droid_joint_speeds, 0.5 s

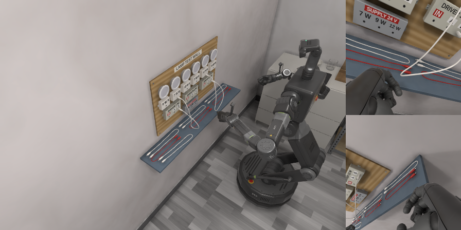R joints -27 34 22 130 98 -52 48, 316 -203 1008, 7 100 -6, 94 -8 -33, 9, tips 17 30 106, 18 64 107, 6 44 74, -10 41 66, -22 39 60. L joints -33 73 17 126 86 -28 57, 375 262 979, 10 -84 -53, -95 -23 19, 26, tips 16 -16 108, 17 -70 108, 6 -44 75, -10 -40 66, -22 -39 60. Torso joints 331. Base. Camera -177 1452 2149, 49 -54 -68, -77 -64 -5

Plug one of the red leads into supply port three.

[0.00, 0.00, 0.00, 0.00, 0.00, 0.00, 0.01, 0.91, 0.000, 0.000, 0.000, 0.000, 0.000, 0.000, 0.000, 0.000, 0.000, 0.000, 0.000, 0.000, 0.000, 0.000, 0.000, 1.26, -0.06, -1.04, -0.21, -0.25, -0.38, 0.03, 0.96, 0.002, -0.025, 0.000, 0.004, 0.020, 0.001, 0.000, 0.000, 0.000, 0.000, 0.000, 0.000, 0.000, 0.000, 0.000, -0.001, 0.000, 0.000, 0.000]
